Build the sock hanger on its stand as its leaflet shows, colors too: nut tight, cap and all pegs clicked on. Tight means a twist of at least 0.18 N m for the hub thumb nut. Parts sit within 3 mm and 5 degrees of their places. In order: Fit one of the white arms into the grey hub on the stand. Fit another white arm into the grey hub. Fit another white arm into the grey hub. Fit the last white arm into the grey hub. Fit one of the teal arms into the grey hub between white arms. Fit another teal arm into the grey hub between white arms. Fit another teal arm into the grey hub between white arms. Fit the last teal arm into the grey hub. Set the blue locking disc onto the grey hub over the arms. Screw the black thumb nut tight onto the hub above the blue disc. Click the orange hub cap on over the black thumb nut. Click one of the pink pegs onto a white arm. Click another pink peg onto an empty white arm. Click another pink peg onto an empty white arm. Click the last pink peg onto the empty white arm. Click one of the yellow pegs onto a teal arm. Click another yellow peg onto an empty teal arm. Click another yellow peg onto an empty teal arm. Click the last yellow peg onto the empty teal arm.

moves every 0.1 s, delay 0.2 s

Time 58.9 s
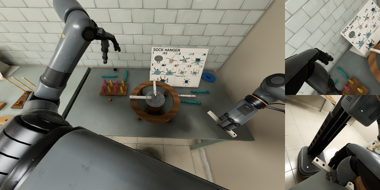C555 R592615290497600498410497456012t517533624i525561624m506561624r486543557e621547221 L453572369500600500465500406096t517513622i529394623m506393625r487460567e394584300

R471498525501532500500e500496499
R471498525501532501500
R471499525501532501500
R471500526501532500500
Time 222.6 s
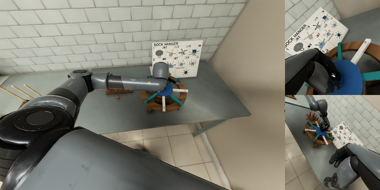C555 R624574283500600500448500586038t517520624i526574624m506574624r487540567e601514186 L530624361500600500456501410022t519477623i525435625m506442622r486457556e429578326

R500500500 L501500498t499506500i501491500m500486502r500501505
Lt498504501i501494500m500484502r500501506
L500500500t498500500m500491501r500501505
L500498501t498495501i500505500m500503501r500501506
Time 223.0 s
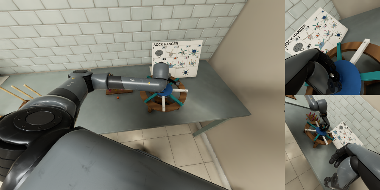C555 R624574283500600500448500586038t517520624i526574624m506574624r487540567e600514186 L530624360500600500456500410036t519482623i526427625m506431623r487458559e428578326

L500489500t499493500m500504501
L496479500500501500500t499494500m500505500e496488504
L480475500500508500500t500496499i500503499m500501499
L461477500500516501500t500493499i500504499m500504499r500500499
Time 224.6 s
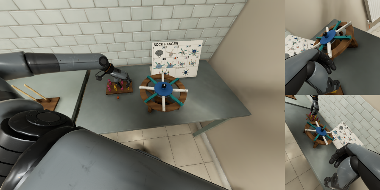C555 R624573283500600500448500586038t517520624i526574624m506574624r487540567e601514186 L459627360500600500400500490027t517475623i526431624m506431624r487460567e383541299

L479546500499508501500
L490537500500504501500
L497522500e504511505
hold
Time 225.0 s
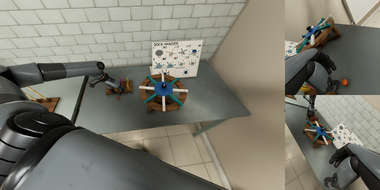C555 R624573283500600500448500586038t517520624i526574624m506574624r487540567e601514186 L446646360501600500400501508027t517475623i526431624m506431624r487460567e384552300

L500501500
hold
hold
L499504499
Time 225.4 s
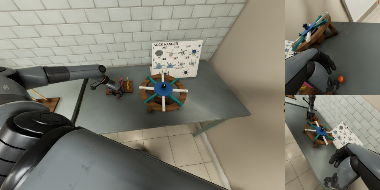C555 R624574283500600500448500586038t517520624i526574624m506574624r487540567e601514187 L445651360500600500400500509027t517475623i526431624m506431624r487460567e385555302

L498511497
L498514496
L499513497
L500511499
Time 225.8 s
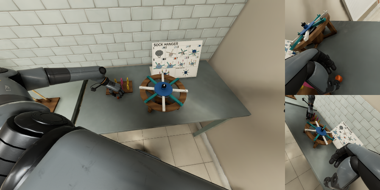C555 R624574283500600500448500586038t517520624i526574624m506574624r487540567e601514186 L445654359500600500400500508027t517475623i526431624m506431624r487460567e385556301

L500509500
L500506500
L500504500
hold
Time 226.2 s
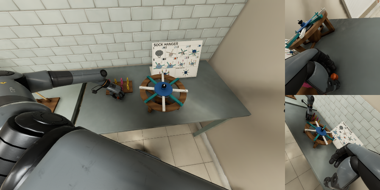C555 R624574283500600500448500586038t517520624i526574624m506574624r487540567e601514186 L445658359500600500400500509027t517474623i526431624m506431624r487460567e386559302

hold
Lt500495500i500502500m500502500r500500498
Lt500492499i500503500m500503499r500500497
Lm500503499r500500497
R500500500 L501503500t500491498i500504499m500504499r500500497
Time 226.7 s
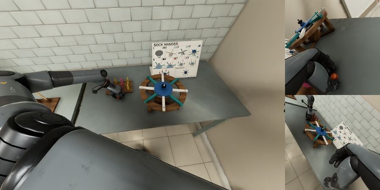C555 R624574283500600500448500586038t517520624i526574624m506574624r487540567e601514187 L445658359500600500400500508026t517474623i526431624m506432624r487460566e386559302

L501501500t501493498m500504499r500500497
L500500500500501500500t500495499i500503500r500500497
R499500501 L499500500r500500497
L499500500500500500500t500497500i500503500m500502500r500500497
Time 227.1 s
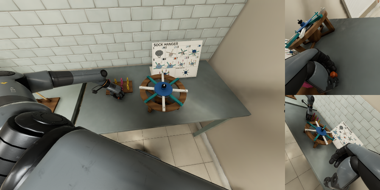C555 R624574283500600500448500586038t517520624i526574624m506574624r487540567e600513186 L445658359500600500400500509013t517466622i525435624m506436623r487460562e386559302

Lt500496499i500504499m500503500
Lr500499498
Lt501495499m500504499
Lm500503499r500499499
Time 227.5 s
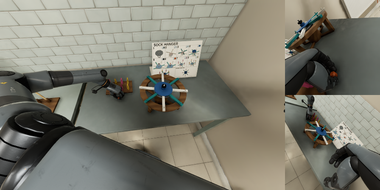C555 R624574283500600500448500586038t517520624i526574624m506574624r487540567e601514187 L445658359500600500400500509011t517465622i525437624m506437623r487460559e386559302

Lr500499499
Li500504499r500499499
Lm500503499
L500498500
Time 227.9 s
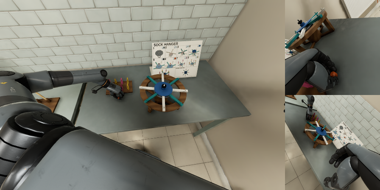C555 R624574283500600500448500586038t517520624i526574624m506574624r487540567e601514186 L445658359500600500400500509010t518465622i525437624m506438623r487458557e386559302

L500491500t500494498
L501481499
L503469499
L507458500500499500500
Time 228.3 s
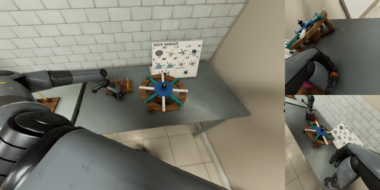C555 R624574283500600500448500586038t517520624i526574624m506574624r487540567e601514186 L445657359500600500400500509010t517465622i525437624m506438623r486458556e385558302

L515451500500497500500
L523447500500496500500
L532449499499495500500
L540454500499494500500
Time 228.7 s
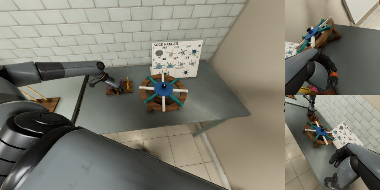C555 R624574283500600500448500586038t517520624i526574624m506574624r487540567e601514186 L448640359500600500400500507010t517465622i525437624m506438624r486458556e383548299

L546460500500493500500e506493508
L550466500500492499500e508500512
L554472500500492499500e512508518
Re500498501 L557477500500491500500
